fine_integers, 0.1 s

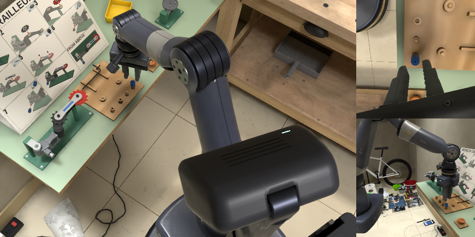R 552 0 77, 0 0 -100, 74 67 0, 24. Base. Camera -107 352 1147, 37 -31 -87, -56 -83 6
55176,45,7704,12751,28706,-21,2380,0,0,0

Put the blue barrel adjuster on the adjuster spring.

55187,-20,6052,12758,28710,-30,2380,-8,-4,0
